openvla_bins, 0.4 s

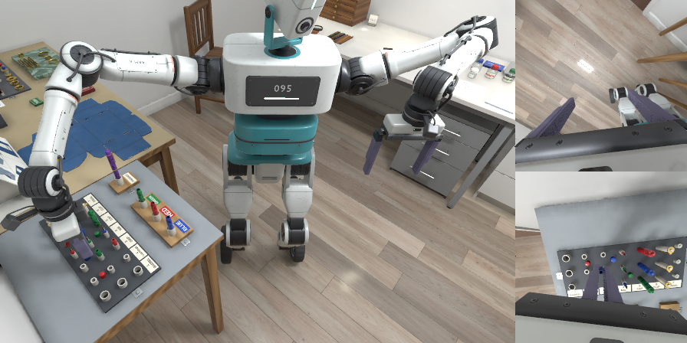R -449 206 819, -3 71 70, -54 -60 59, 11. L 367 -8 857, -4 70 71, -100 1 -6, 128. Base. Camera 831, 4 -70 -71

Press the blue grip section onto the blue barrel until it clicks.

189 86 133 128 128 128 0 128 128 128 128 128 128 255 128 128 128
